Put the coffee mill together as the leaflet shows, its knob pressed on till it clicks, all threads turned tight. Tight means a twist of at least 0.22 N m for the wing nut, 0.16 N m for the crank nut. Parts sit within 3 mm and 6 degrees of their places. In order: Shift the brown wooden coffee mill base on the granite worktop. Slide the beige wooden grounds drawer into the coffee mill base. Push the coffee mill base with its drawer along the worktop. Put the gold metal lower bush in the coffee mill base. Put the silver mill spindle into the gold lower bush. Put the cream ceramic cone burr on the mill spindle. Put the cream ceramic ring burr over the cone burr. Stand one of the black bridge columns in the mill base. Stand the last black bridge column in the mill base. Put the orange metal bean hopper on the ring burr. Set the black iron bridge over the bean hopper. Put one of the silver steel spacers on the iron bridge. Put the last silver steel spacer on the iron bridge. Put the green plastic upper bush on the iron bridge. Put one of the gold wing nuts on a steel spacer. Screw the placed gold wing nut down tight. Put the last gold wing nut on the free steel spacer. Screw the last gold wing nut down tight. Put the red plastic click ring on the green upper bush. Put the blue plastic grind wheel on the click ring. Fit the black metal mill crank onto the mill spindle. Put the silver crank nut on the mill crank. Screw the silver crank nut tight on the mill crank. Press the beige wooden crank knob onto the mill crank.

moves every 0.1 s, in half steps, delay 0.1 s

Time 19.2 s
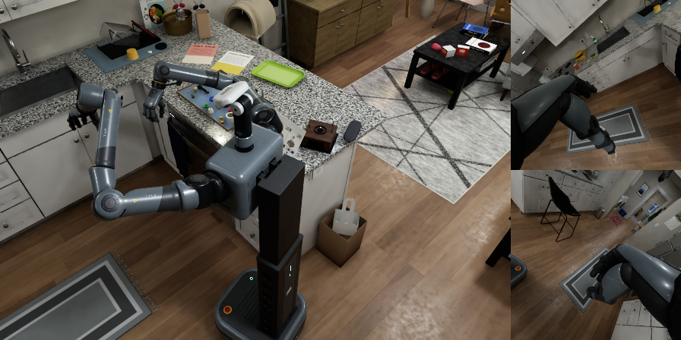C546 R378781611499600500447500415019t516529624i525565625m506565624r486565621e475756628 L342730530501600500582500443096t517513622i529394623m506393625r482393621e380734441

B541499483
B545499483
B549499482
B552499479
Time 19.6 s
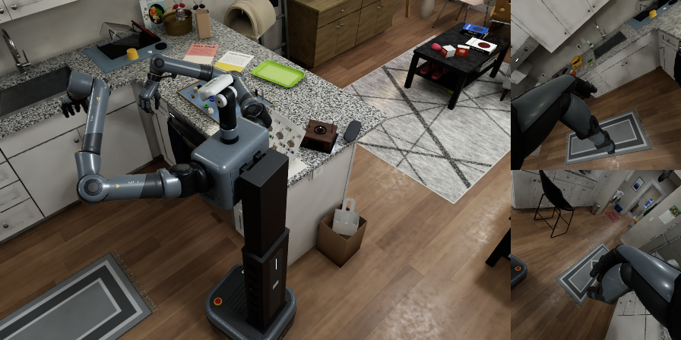C546 R370781628499600500443500418019t516529624i525565625m506565624r486565621e467756639 L329730549500600500579500439096t517513622i529394623m506393625r482393621e362734458

L497502503 B555499478
R500500503 B558499477
B560499476
B562499475
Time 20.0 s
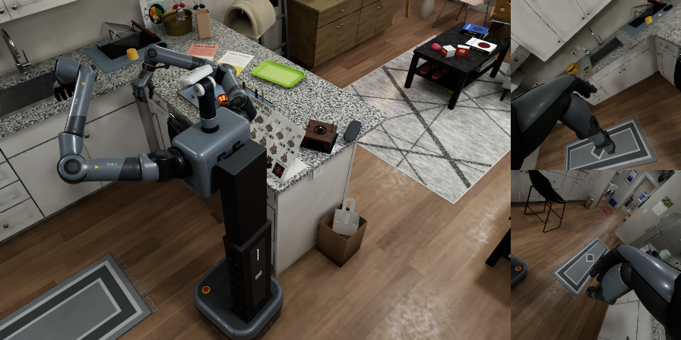C546 R358781652499600500437500422019t516529624i525565625m506565624r486565621e456756655 L312730575501600500575500433096t517513622i529394623m506393625r482393621e340734481

B564498474
B564498473
B564498475
B565498476
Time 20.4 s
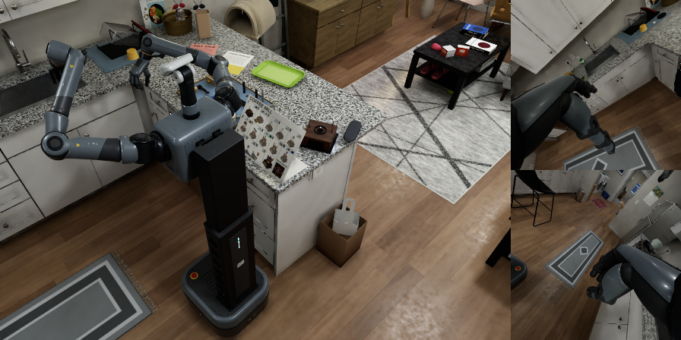C546 R348781679499600500431500428019t516529624i525565625m506565624r486565621e446756674 L295730607501600500569499427096t517513622i529394623m506393625r482393621e316734510

R503500500 B564498475
B563499476
B561499477
B560499476
